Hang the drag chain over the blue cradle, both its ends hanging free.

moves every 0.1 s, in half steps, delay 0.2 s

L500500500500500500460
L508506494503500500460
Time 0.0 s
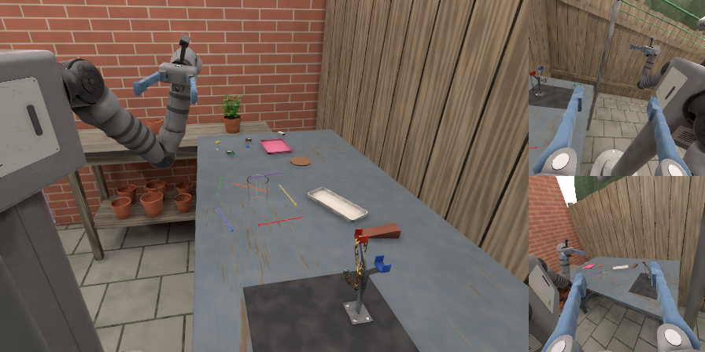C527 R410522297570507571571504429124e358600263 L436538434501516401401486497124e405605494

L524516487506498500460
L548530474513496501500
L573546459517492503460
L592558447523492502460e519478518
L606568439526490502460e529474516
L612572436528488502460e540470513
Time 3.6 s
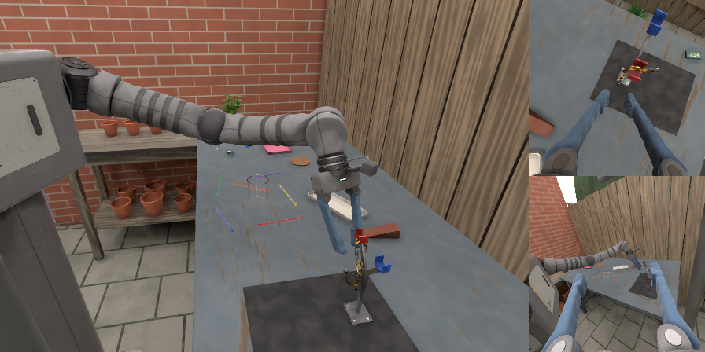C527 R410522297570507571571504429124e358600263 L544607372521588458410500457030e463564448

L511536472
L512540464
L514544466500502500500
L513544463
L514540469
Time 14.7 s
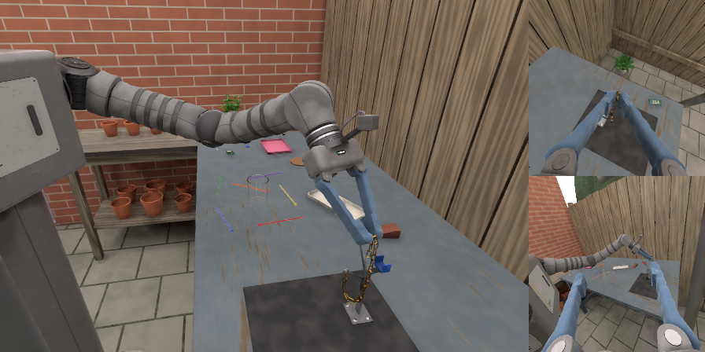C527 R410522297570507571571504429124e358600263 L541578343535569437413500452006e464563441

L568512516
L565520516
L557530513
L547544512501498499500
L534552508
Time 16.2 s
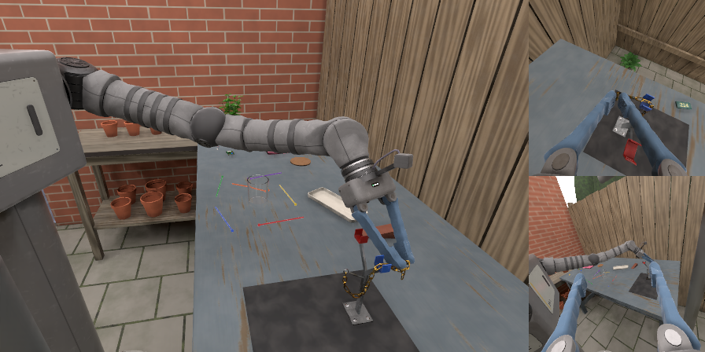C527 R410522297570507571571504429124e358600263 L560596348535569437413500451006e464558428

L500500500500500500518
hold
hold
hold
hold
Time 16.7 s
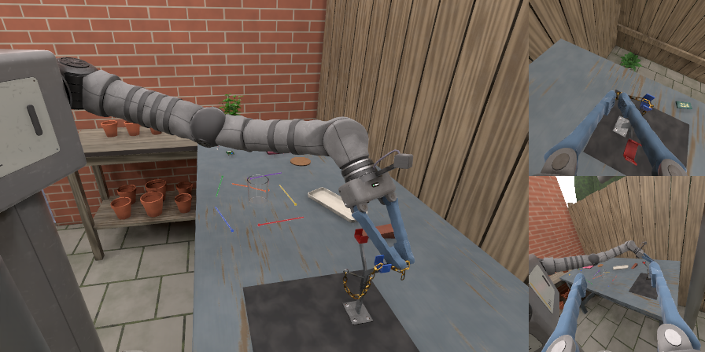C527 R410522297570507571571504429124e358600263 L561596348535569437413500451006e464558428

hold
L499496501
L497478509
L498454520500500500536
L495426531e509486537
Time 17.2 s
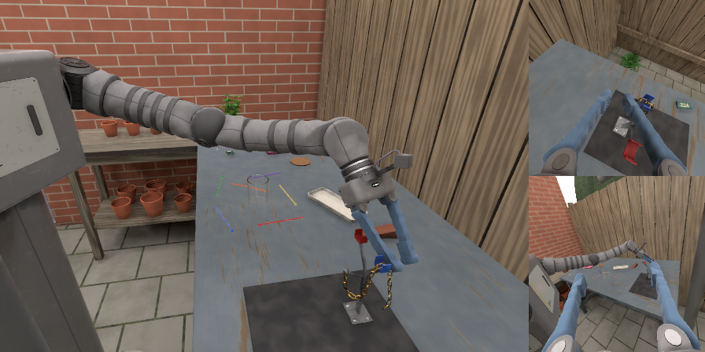C527 R410522297570507571571504429124e358600263 L560596348535569437413500451024e464558428

L489404540e511480546
L481388548
L474380556500500500540
L461376560500500500540
L452378564500502503540
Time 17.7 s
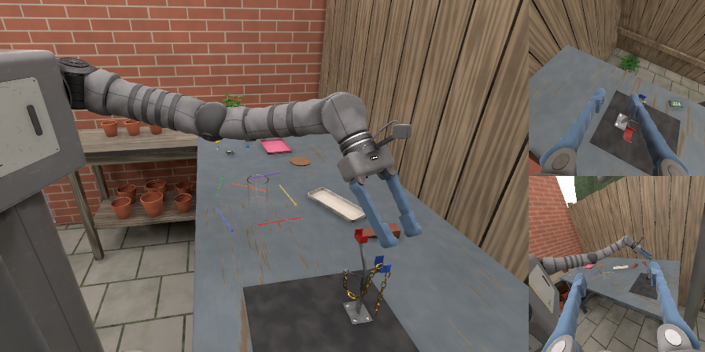C527 R410522297570507571571504429124e358601263 L559582354536569437413500451059e465555436

L443384565500502503531
L440392565
L444410555e497476564
L455430543
L471456527
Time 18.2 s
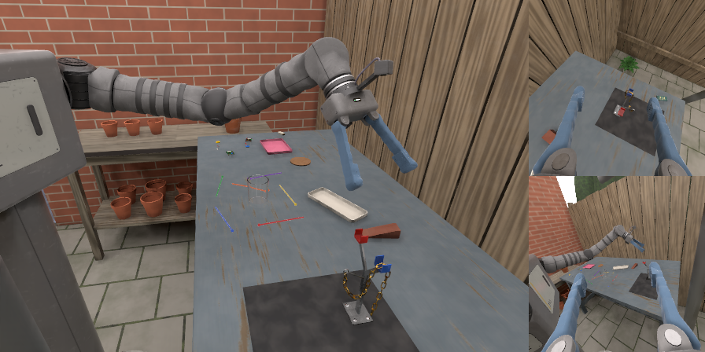C527 R410522297570507571571504429124e358601263 L550559366536569437413501451124e467549452

hold
hold
hold
hold
hold
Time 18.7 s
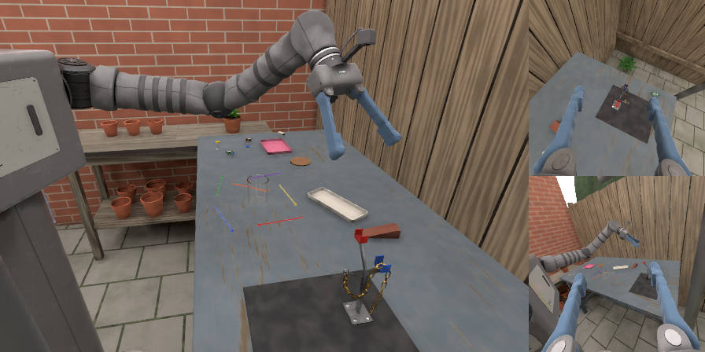C527 R410522297570507571571504429124e358601263 L545550372535569437413500451124e466547458

hold
hold
hold
hold
hold
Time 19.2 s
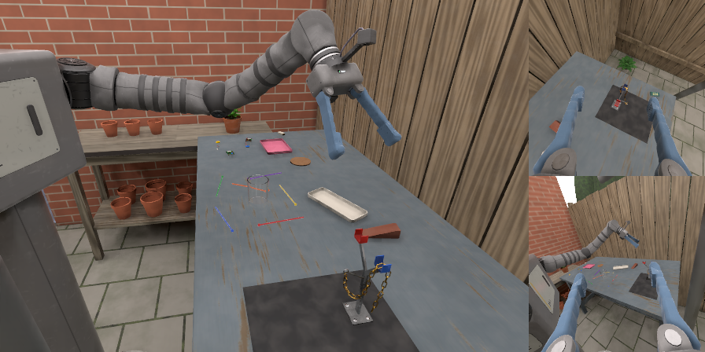C527 R410522297570507571571504429124e358600263 L545550372535570437413500451124e466547458

hold
hold
hold
hold
hold
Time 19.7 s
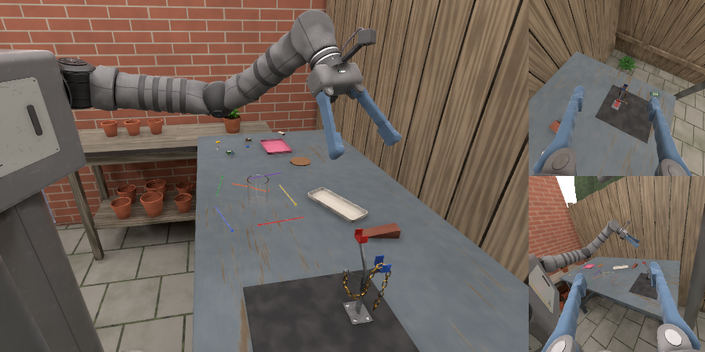C527 R410522297570507571571504429124e358600263 L545550372535570437413500452124e466547458

hold
hold
hold
hold
hold
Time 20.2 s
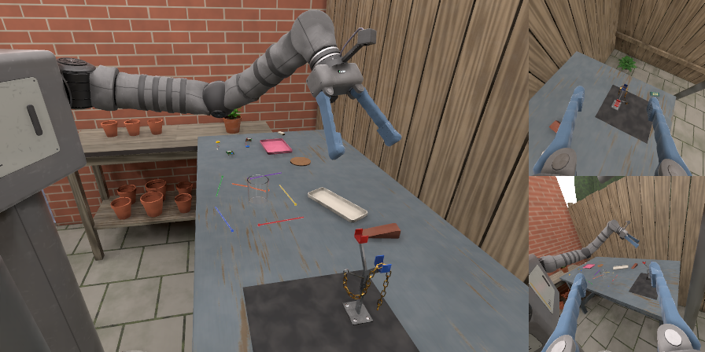C527 R410522297570507571571504429124e358600263 L545550372535570437413500452124e466547458

hold
hold
hold
hold
hold
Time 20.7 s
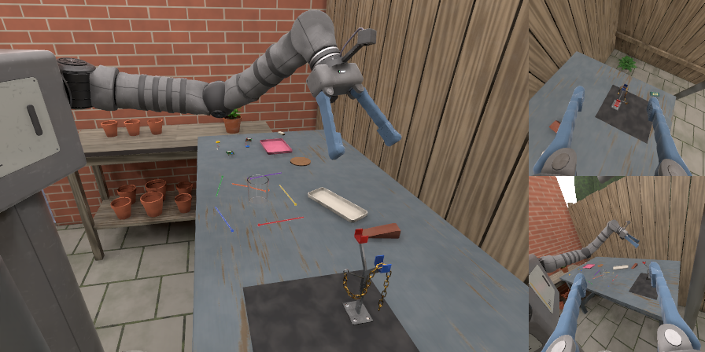C527 R410522297570507571571504429124e358600263 L545550372535570437413500452124e466547458

hold
hold
hold
hold
hold
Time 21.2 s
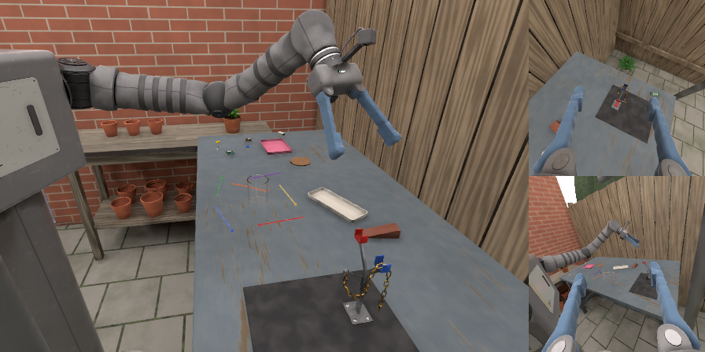C527 R410522297570507571571504429124e358600263 L545550372535570437413500452124e466547458

done
